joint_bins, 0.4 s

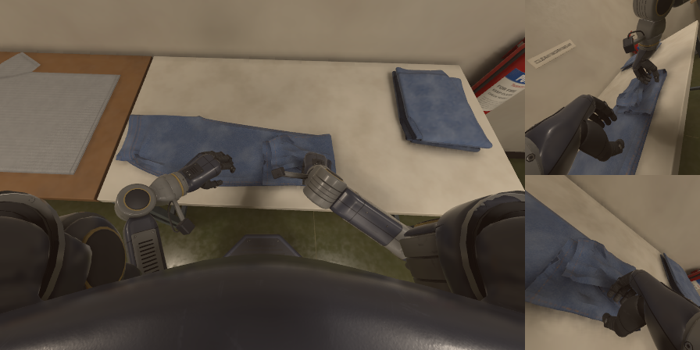R joints 84 31 -131 125 -13 -87 68, 354 -141 868, 3 0 -100, 97 -23 3, 29, tips 13 24 123, 22 69 126, 3 69 126, -12 68 122, -28 70 110. L joints 15 -29 4 131 57 -74 -66, 323 110 932, 29 -30 -91, -64 65 -42, 36, tips 15 -21 124, 21 -72 125, 4 -72 125, -12 -72 122, -27 -74 109. Torso joints 621. Base. Head 0 66. Camera 91 0 1459, 41 0 -91, 0 -100 0

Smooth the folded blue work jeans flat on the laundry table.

125 120 136 122 129 123 125 73 129 129 129 127 127 128 129 127 128 128 128 128 128 128 128 128 128 128 128 128 128 128 94 128 128 128 128 128 128 128 128 128 128 128 128 128 128 128 128 128 128 128 128 128
